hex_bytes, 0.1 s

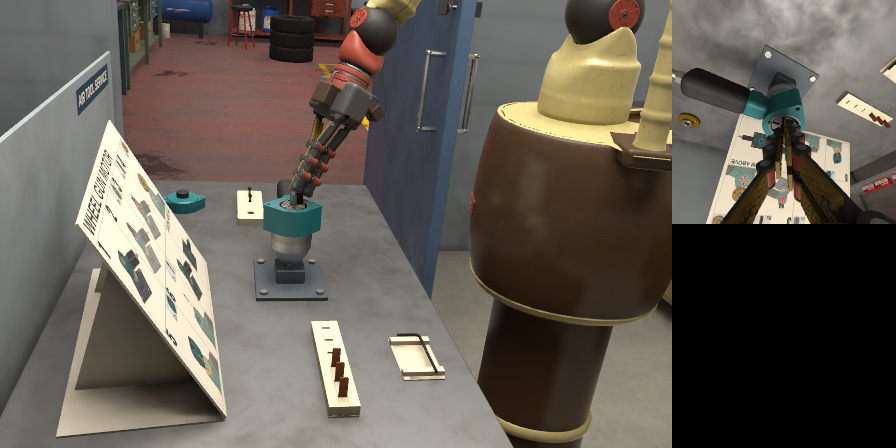R -30 346 997, -36 87 -32, 64 -2 -77, 2. Base. Camera 527, 3 39 92, 100 -8 0

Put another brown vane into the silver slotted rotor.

800800800800800800DFE800800800
